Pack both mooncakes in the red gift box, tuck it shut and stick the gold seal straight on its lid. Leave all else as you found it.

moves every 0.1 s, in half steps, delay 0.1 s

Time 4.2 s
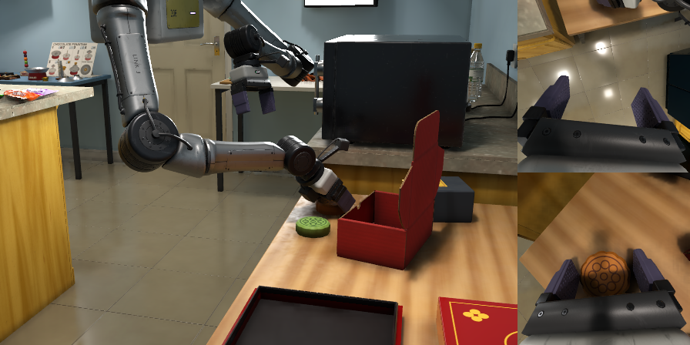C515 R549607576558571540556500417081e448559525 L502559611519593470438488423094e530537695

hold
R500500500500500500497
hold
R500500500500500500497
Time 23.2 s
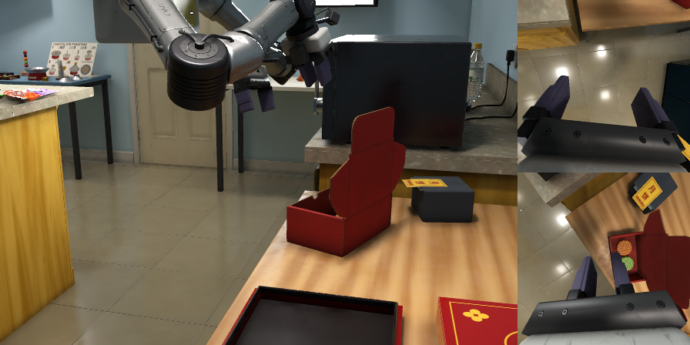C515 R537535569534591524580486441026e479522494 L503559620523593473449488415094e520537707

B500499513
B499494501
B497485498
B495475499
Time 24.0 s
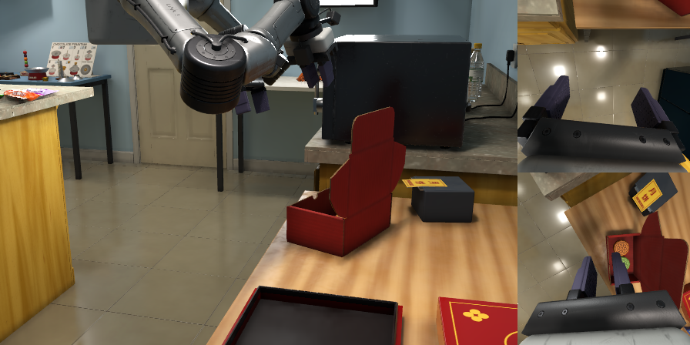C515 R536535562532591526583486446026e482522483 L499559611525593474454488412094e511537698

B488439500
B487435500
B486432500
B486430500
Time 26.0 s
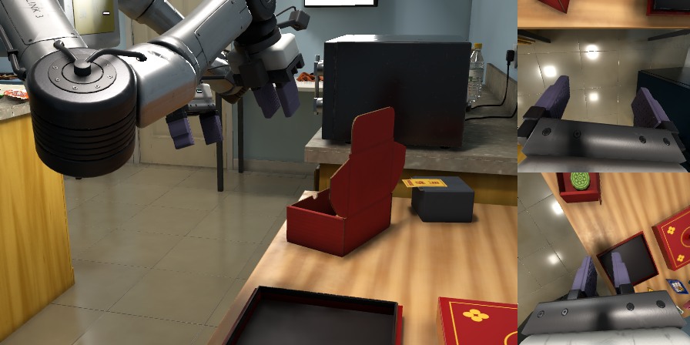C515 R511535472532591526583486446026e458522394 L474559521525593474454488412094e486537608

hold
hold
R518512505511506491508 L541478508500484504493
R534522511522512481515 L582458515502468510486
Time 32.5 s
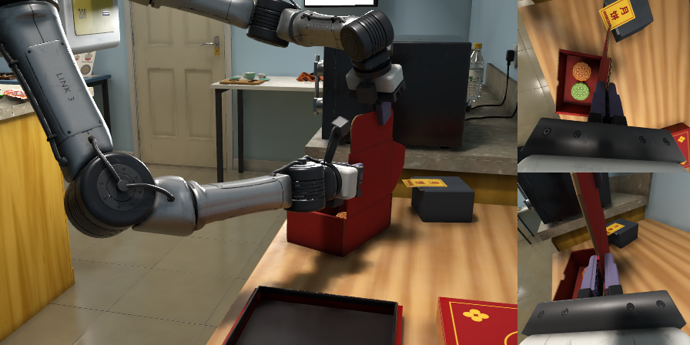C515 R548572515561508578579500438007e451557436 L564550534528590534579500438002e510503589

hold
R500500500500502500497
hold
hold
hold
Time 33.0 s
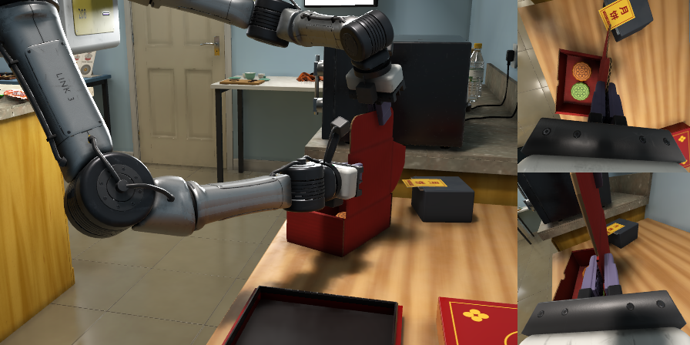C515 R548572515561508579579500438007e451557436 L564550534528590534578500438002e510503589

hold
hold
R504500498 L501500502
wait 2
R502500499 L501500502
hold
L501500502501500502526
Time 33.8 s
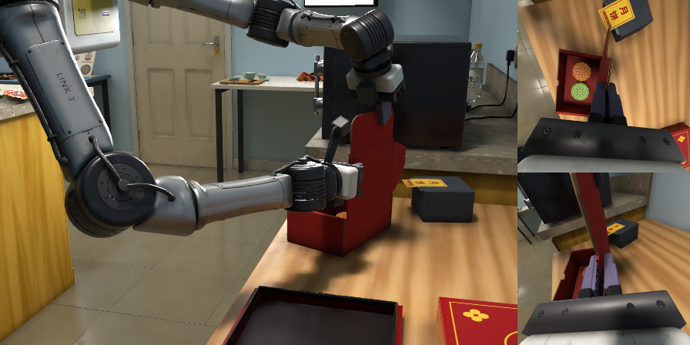C515 R548572515561509579579500439007e451557436 L564550534528590534578499438002e510503589

hold
hold
hold
hold
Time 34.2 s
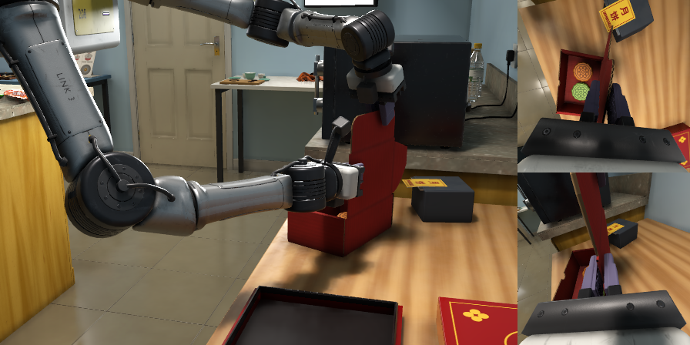C515 R548572515562508578579500438007e451557436 L564550534527590535578500438020e510503589

hold
L504500505498500501500
L525500530488500508500
L547502560479500516500
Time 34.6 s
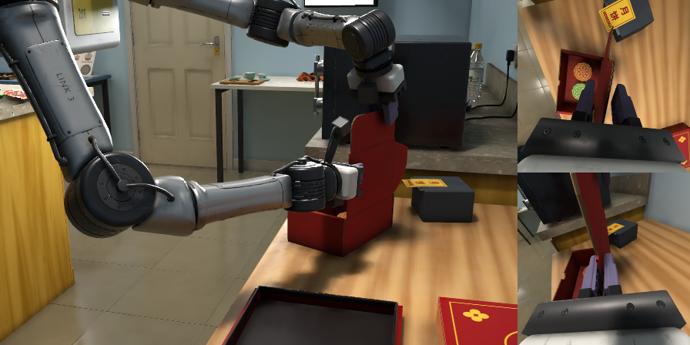C515 R548572515562508578578500438007e451557436 L565550535526591533578500438028e510503589

L556502575474500521500
L555504572472500521500
L546512558472500521500
L536522545472500521500
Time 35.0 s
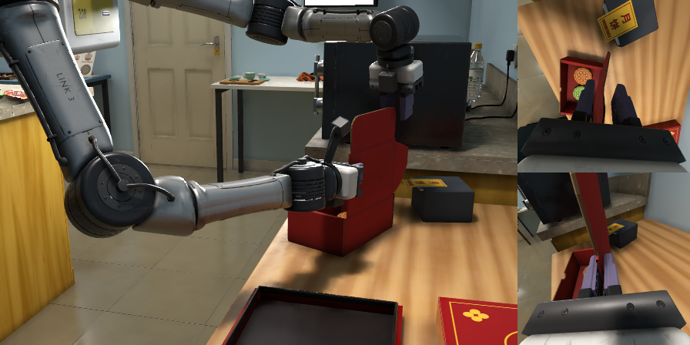C515 R548572515562508578578500438006e451557436 L576551550512598516578500438028e509502596

L525538530473500519500
L515554519477500517495
L506578508481500515500
L498590496485500511490
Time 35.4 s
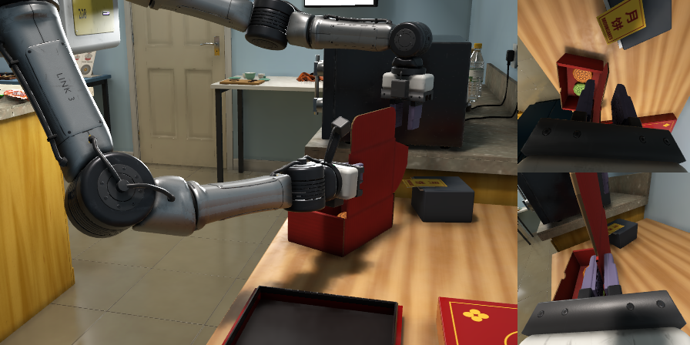C515 R548572515562508578578500438006e451557436 L581560556498600498578500438028e509505594

L496578495492500506500
L499554498
L501526502
L500508500
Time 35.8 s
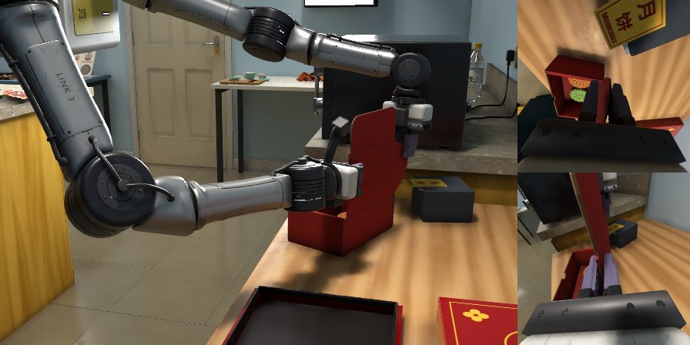C515 R548572515562508578578500438006e451557436 L580575555493599492578500438018e508510585

hold
L502500499500500500482
hold
hold
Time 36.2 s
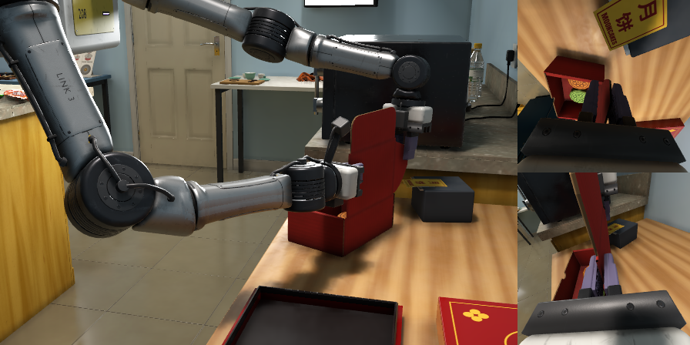C515 R548572515562508578578500438006e451557436 L580575555493599492578500438018e508511584

hold
hold
hold
L498500501500498500500
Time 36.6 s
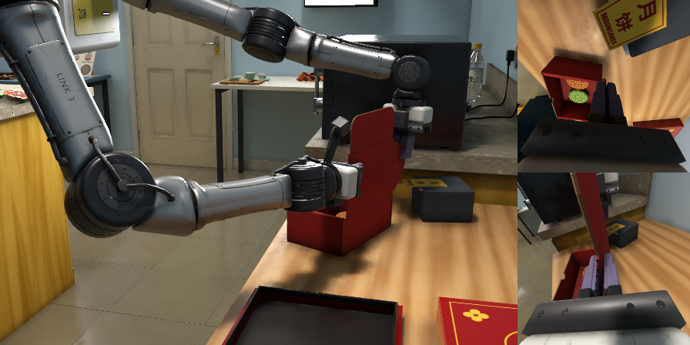C515 R548572515561508579579500438007e451557436 L581575555493599492578500438002e508511584

L494500505500484500500
L487500510500468500500
L481500511500460500500e489510553
L481500511500460500500
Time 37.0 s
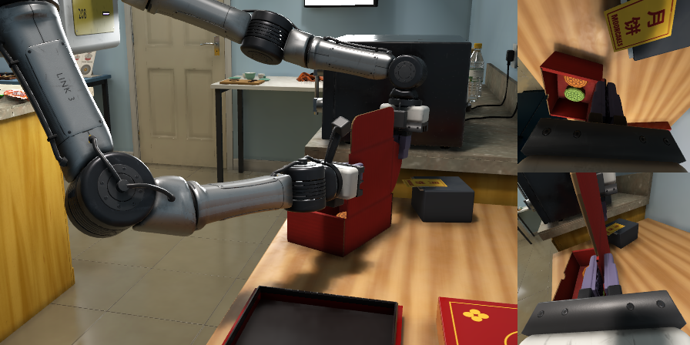C515 R548572515561509579579500439007e451557436 L579575556495599491587500451002e507512588

L482500508500460500500
L481500506500460500500
L480500505500458500500
L479500503500458500500
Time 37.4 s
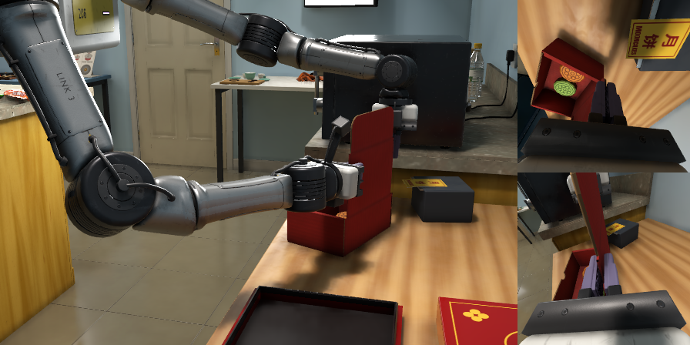C515 R548572515561508579579500439007e451557436 L575575557498599490598500478002e505514598

L481500502500460500500
L480500500500460500500
L480500500500460500500
L479500498501460502500
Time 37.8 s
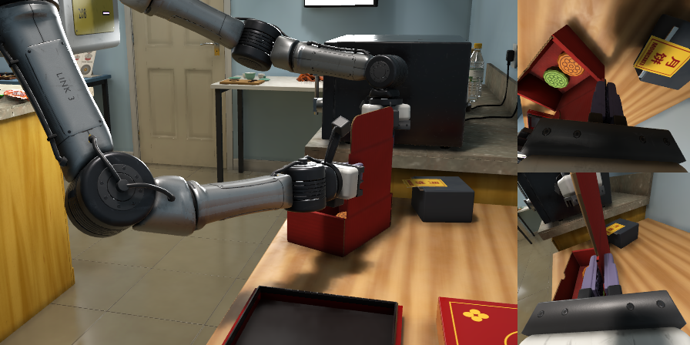C515 R548572515561508579579500439007e451557436 L571575558501599490600500509002e501517604

L481500498501460502500
L482500495500460500500
L481500493500460500500
L483500492500460500500
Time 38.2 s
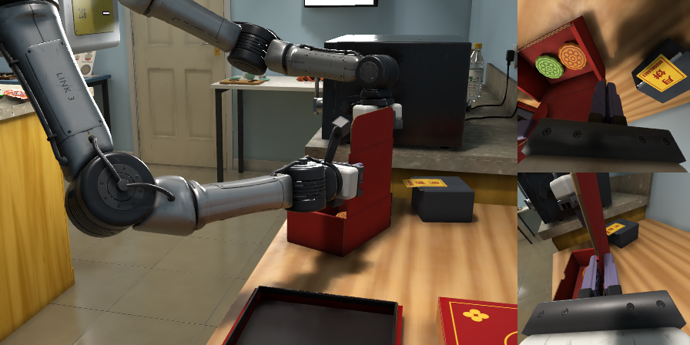C515 R548572515561509579579500439007e451557436 L567575557504599490593500537002e499520607

L482500490500460500500
L484500490500460500500e493506508
L484500490500460500500
L485500487500460500500
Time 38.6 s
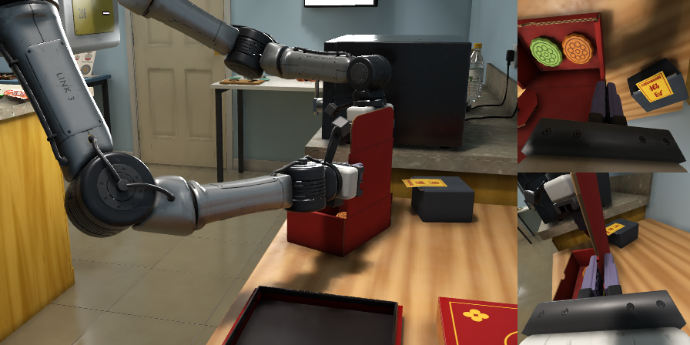C515 R548572515561509579579500439007e451557436 L563575555507599492578500563002e497522609

L487500486500460500500
R500500500499502498500 L487500486497462499500
R494500505491502489500 L485508496491476489500
R486502513484502479500 L484516507481492478500
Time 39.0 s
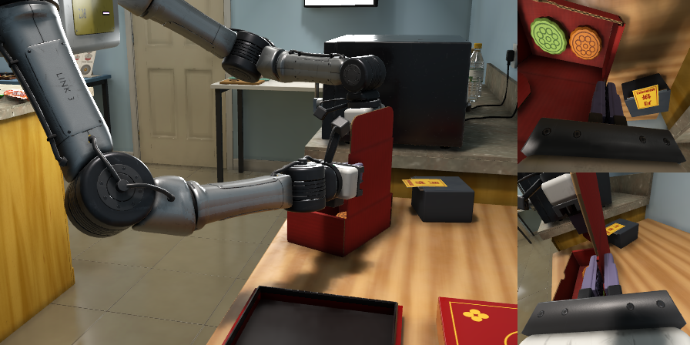C515 R548572515561509579579498439007e451557436 L561575552510599493557500582002e495524609

R481506517479502472500 L482520515479500472500
R480506518479504472500 L484522514478500471500
R482508513478504471500 L486522508476500471500
R482508513479502472500 L488524508477500473500
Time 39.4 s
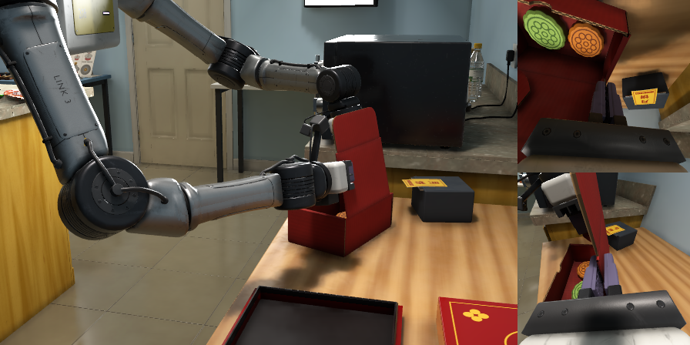C515 R544573518563509577576473441007e449559436 L558579554529593478556502583002e486530619

R482510513479502472500 L488524508478502471500
R484512514480502470500 L491526509478502471500
R484514514480502470500 L490528507478500471500
R483512512481502473500 L492524506479500474514
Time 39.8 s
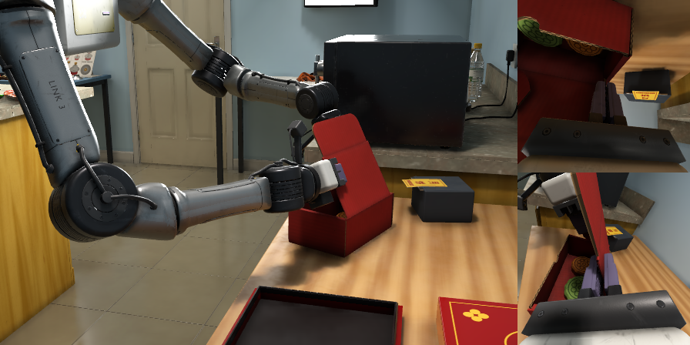C515 R540575521564508576568449448007e444561440 L556584556547580464557504582002e475535627

R490508507488502483500 L495516502488502483500
L498506501495502494500
hold
L500500500500500500500
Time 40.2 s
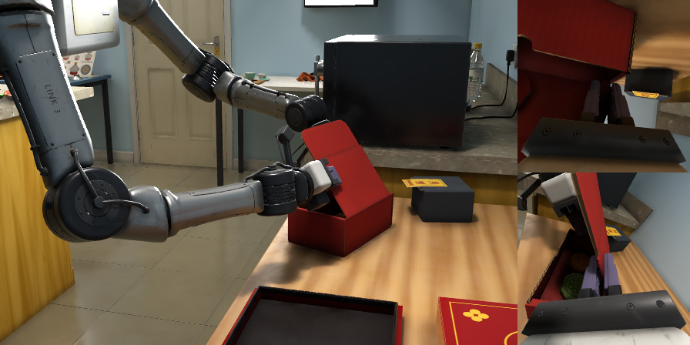C515 R539576523565508575563439452007e441563443 L555587557555572457558505582016e469539629

hold
L496496502
L482478513
L468458526502502499497
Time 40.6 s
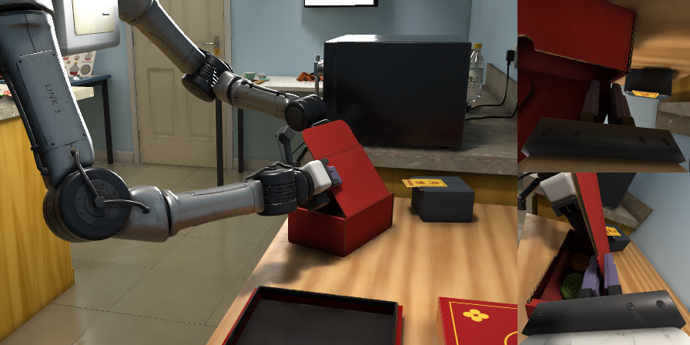C515 R539576523565508575563439452007e441563443 L554586557555572457558504582016e469539629

L462454528508510498497
L467458524515518495496
L471462522519524494500
R498500501500502496500 L471464522522526494500e502454539
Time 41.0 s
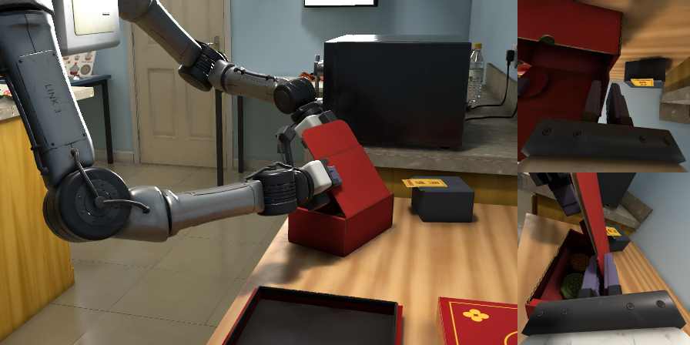C515 R539576523565508575563439452007e441563443 L547577563553574458565497576012e465533638

R495506504495502489500 L472464521523526494500e505454535
R491510509487500482500 L474464516523526492497
R489514509483500477500 L480464505522526494500
R489514509486500478500 L486462493522528494500
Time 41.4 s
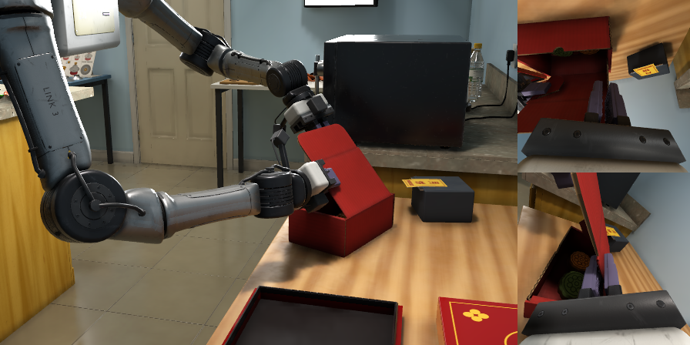C515 R538578523566507575557430456007e439564445 L541570567549578461577481561009e466524646

R494508505492500486500 L495462480523528496500
R496502502 L502462471521528497500
L505462458521528497497
L504462452521528497491
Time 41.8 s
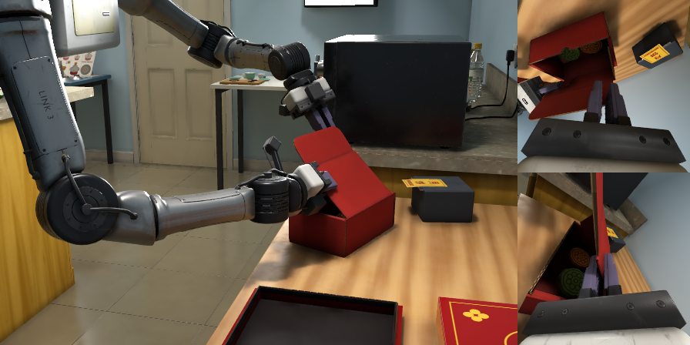C515 R536579523567506574551424460006e435566449 L541561563545582465586471541006e471519645

L502464446519530498500
L499468445517530499500
L504478470513518499500
R500500500499500498500 L502490490504508500500
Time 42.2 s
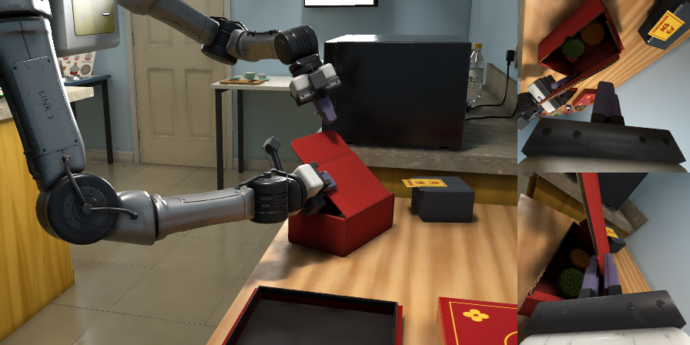C515 R536579524567506574551424460007e435566449 L541554554540586469591464519000e480517639

hold
hold
L498532486506500508500
L493564475511502515500
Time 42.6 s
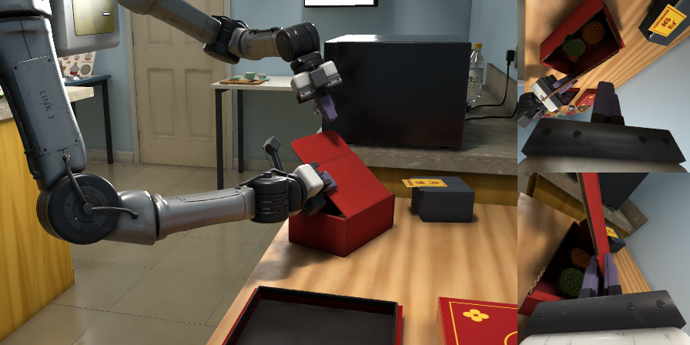C515 R536580524567506574551423461007e436566449 L542554553539587469592465517000e482516638

L487574482
L484564503503500503500
L479564516
L481566515
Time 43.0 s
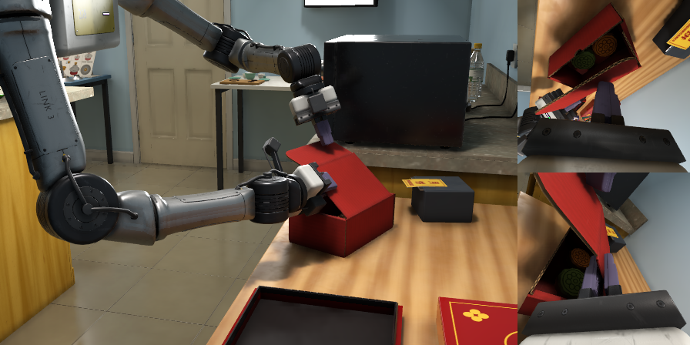C515 R536580524567506574550423461007e435566449 L539568551533591473594470515000e482521633

L481568515
R502496499 L481568517501500502500
L497560503
L512556492
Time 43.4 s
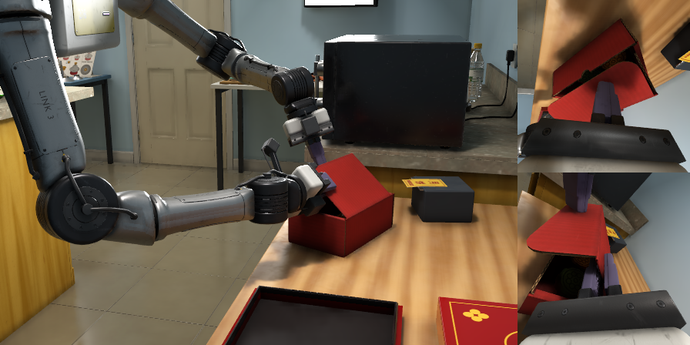C515 R536580525566507575550422462007e435566449 L536580553533590473594469514000e478526634

L530538475
L539522469
R497502503498500495500 L524512480
R494506505492500488500 L501510497
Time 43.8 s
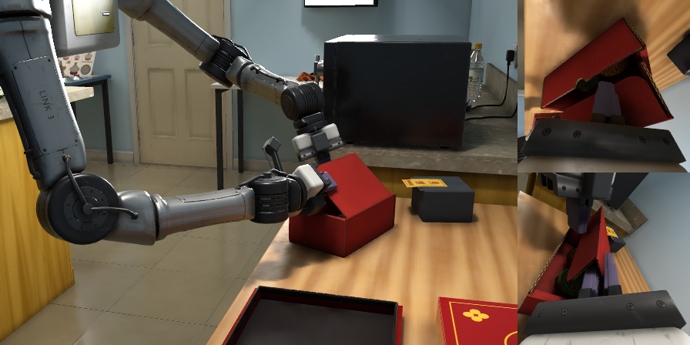C515 R537580524567506574550423461006e436566449 L542587549533591473594470514000e480529628

R489510509491498484500 L489510509
R491512509491498484500 L489508509e494494511
R491514509489498485500 L491504509
R493514508488498483500 L491498509
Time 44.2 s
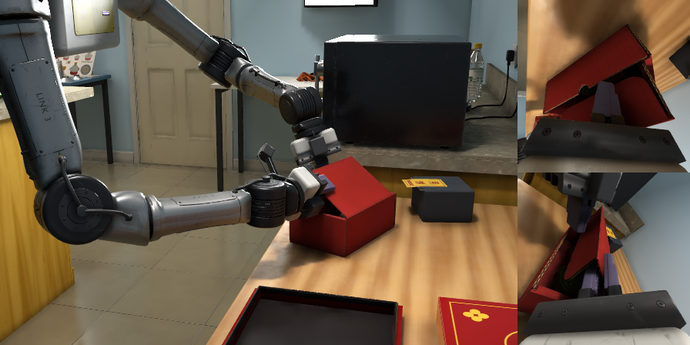C515 R535582525568505573542415467006e433567453 L540589550533591474594470514000e480530628

R492516506489498485500 L489490509
R492516506489500485500 L487476510
R494514505490498487500 L489452509502500504500
R494512505491498491500 L494434507505500506500
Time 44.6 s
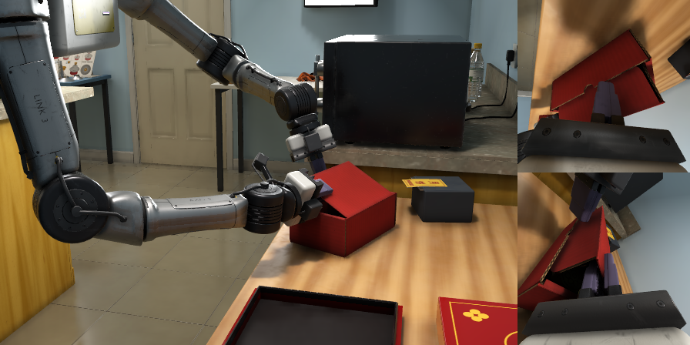C515 R534584526569504573533409474006e430568458 L537586552532591474594471514000e478528631

R498506501495498494500 L512446492506500508500
L530470475507500510500
L542486463507500510500
L546494461508500507500
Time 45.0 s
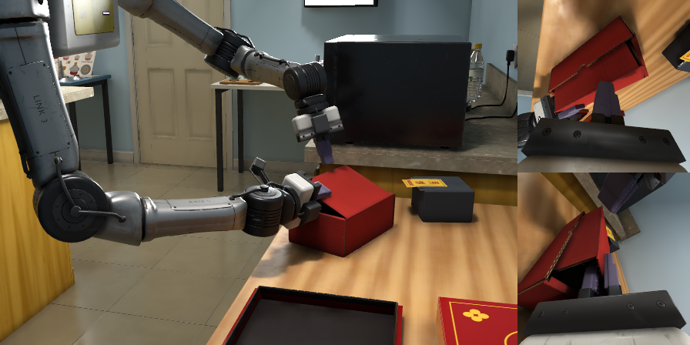C515 R534585527568504573530407477006e430568459 L541576550526594478596476513000e483524629

L533514472508500507500
L520528482509500509500
L508524494
hold
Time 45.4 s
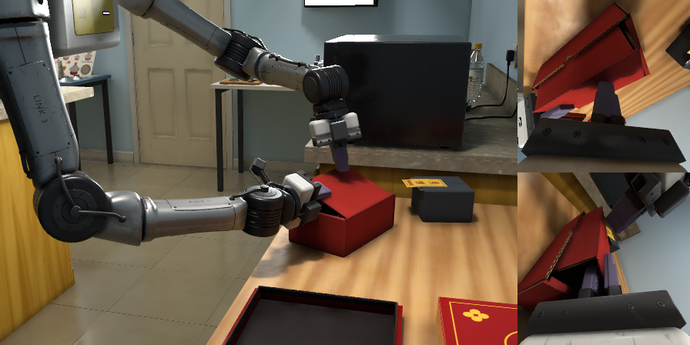C515 R534585526568504573530407477006e430568459 L547580544520597484598481512000e490525619

L499500503500500500500
hold
R498500501501500497512 L500500500
hold
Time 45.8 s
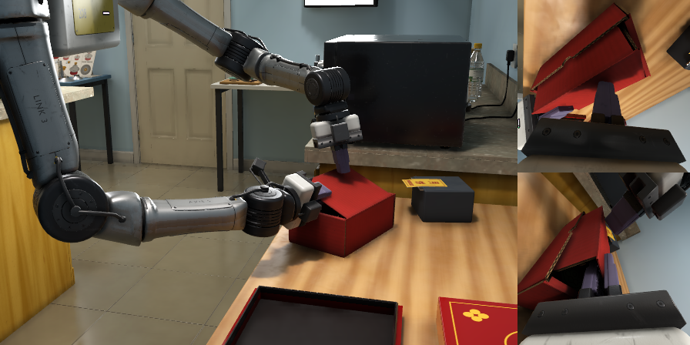C515 R534585526568504573530407477006e430568459 L547580544520597484598482512000e491525618

hold
R498500501500500500500
hold
hold
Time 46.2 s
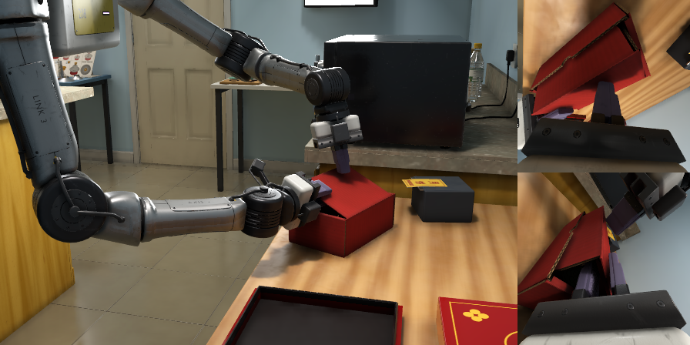C515 R534585526568504573530407478018e429568459 L547580544520597484598481512000e491525618

R499498498
R495496494
R487494482
R471494465
R455496450
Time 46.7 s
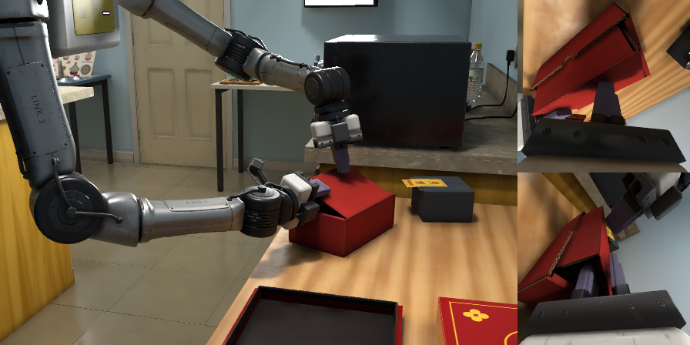C515 R533585525568504573530407477019e428568457 L547580544520597484598481512000e491525618

R447498443
R452498447 L497504499
R470498468 L495518502
L492534506
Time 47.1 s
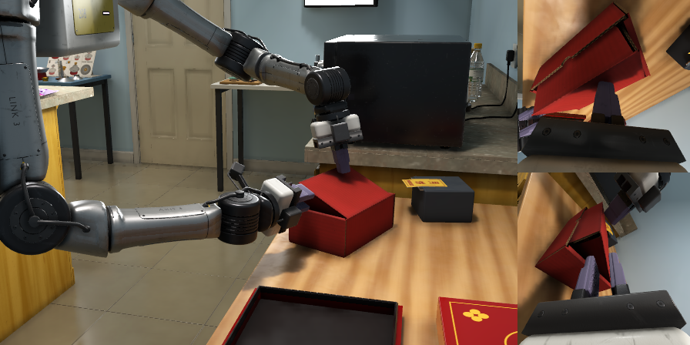C515 R523584514568504573530407478018e418569448 L547580544520597484598481512000e491525618

L492542506
L495540504
R500500500 L496536502
L498530501
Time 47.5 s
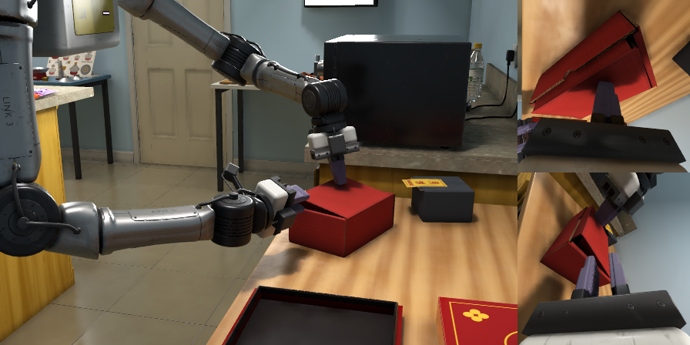C515 R521584513568504573530407477018e416568447 L546587546520597484598482512000e489528618

L498518501
L500508500
hold
hold
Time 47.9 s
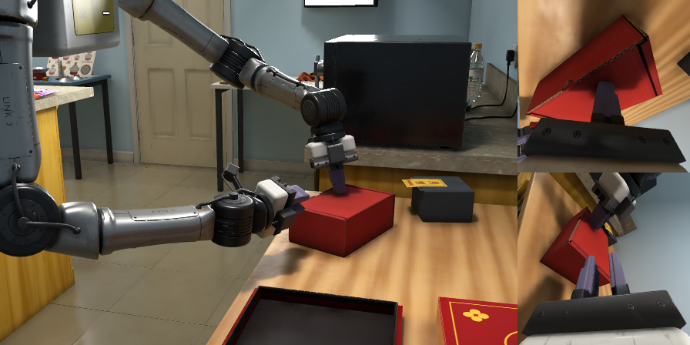C515 R521584513568504573530407477018e416568447 L546591546520597484598481512000e488529617

hold
hold
R486496493495504504517 L500484500
R472494486491508509500e488490444 L500468500
R465492481489510509500e477490449 L499458498
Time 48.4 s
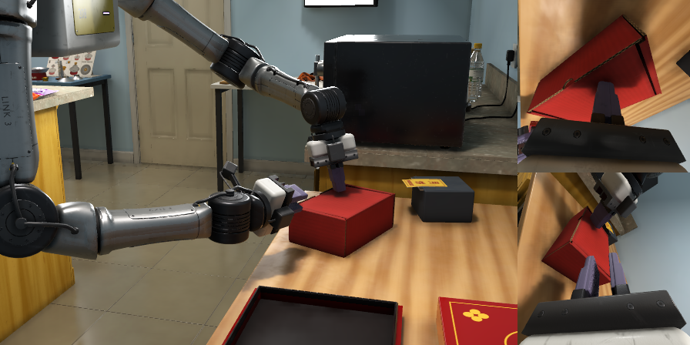C515 R519583512569507572531407479018e415568445 L546589546520597484598481512000e488529617

R463486486489510509533e453498493 L499460498501500497510
R456484485487512510500e416506552 L506464504502500490507
R448486478484514514529e391506594 L510470508505502482510
R440486470481516517500e389498604 L517482514506502475500
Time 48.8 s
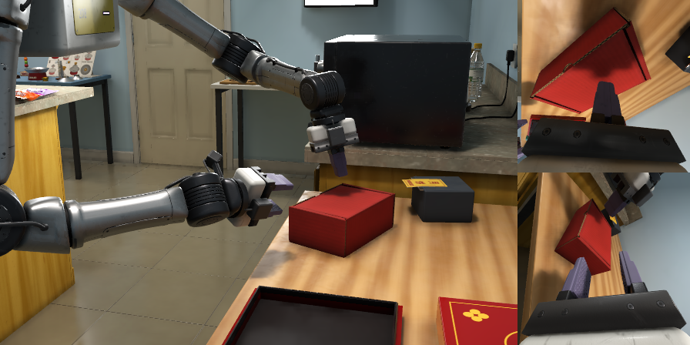C515 R511580508574518565537408484050e405568443 L546581546525596485597477511003e489526619

R439484467478518519500 L527494516507502468511
R437484467478518519500 L537502523508502465500
R438484471480518518500 L544506528508502465506
R460488481487512510500 L548506533508502465500
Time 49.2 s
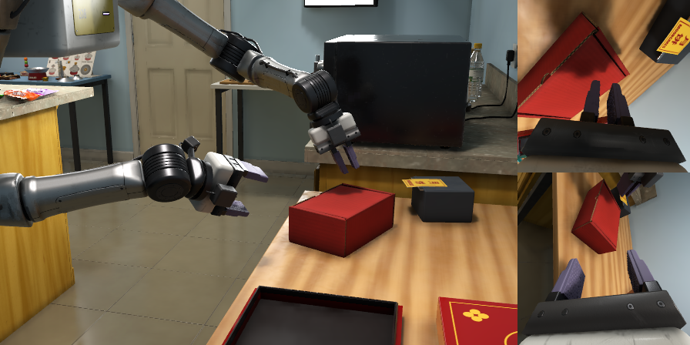C515 R497577502577538551548412492065e383565463 L553580550546588489589455508019e488526622

R486494493 L552508536508502465506
R502500499498500501500 L556512536508502465500e492504506
L555514539508502465500
L555518543508502465500
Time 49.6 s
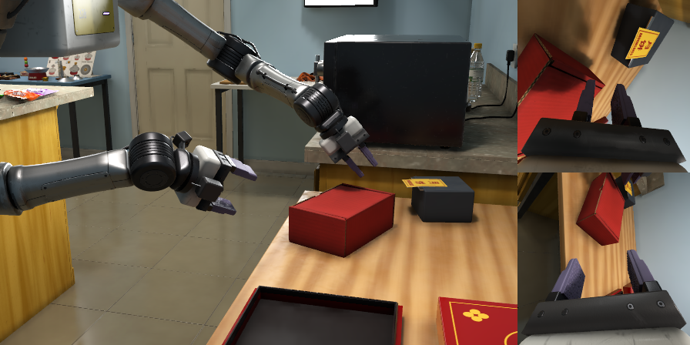C515 R494576500578542547551414494065e377563469 L564582557566575493575434503027e486527624

L555524543507500466500
L551526538506500469500
L544524533505502472500
L528516522505502482500
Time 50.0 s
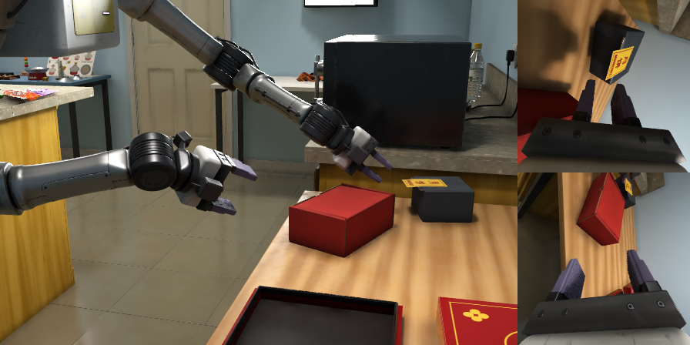C515 R494576500578542547551414494065e377563469 L575587566582558496558418499027e483531622

L510506508503500492500
L502500499
hold
hold
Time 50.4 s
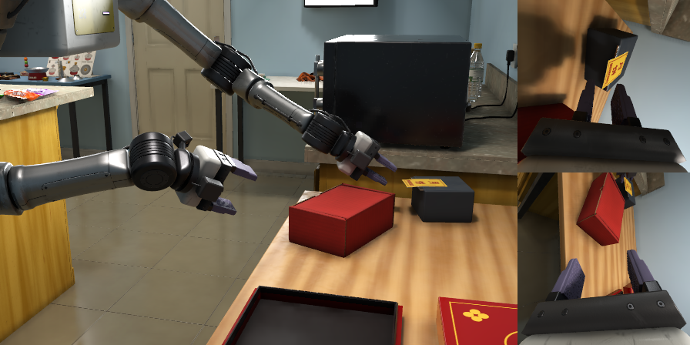C515 R494576500577542547551414494065e377563469 L577588568585553496553415497027e482533621

hold
L520508500
L539514500500500500495
L548516498
L546514499498500501494
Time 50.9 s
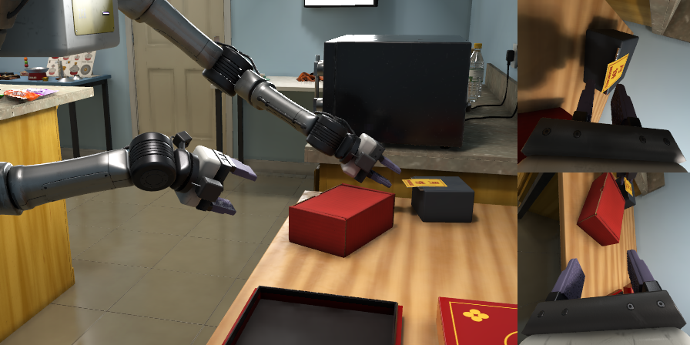C515 R494576500577542547551414494065e377563469 L581590568585553496553415497027e484534617

L539512500
L533508500
L520504500500500500494
hold
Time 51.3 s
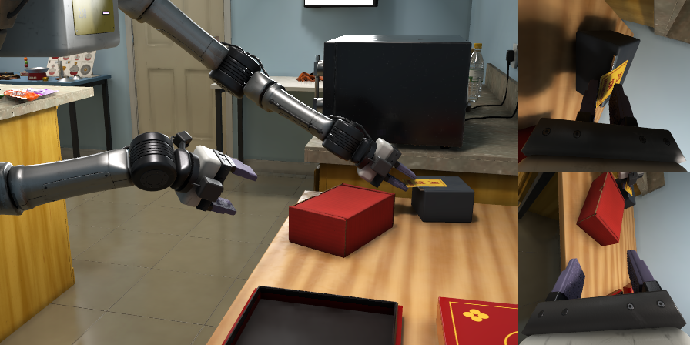C515 R494576500578542547551414494065e377563469 L590593568585553496553415498021e488534609

hold
L498500501502500499494
hold
L500500500500500500497
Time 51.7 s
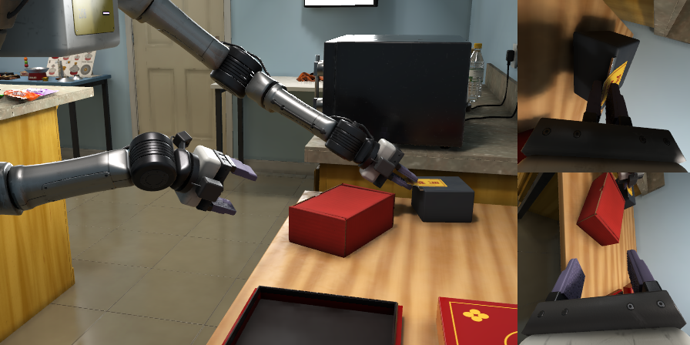C515 R494576500577542547551414494065e377563469 L591593568585553496553415498008e489533608

hold
L500500500
hold
hold
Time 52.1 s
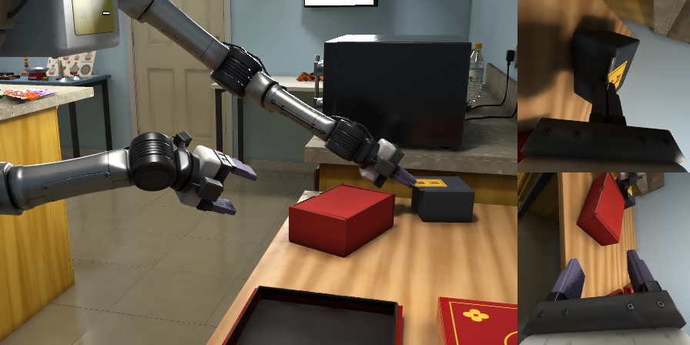C515 R494576500577542547551414494065e377563469 L591593568585553496553415498001e489533608

L506488499
L511474499
L517464499
L517466499
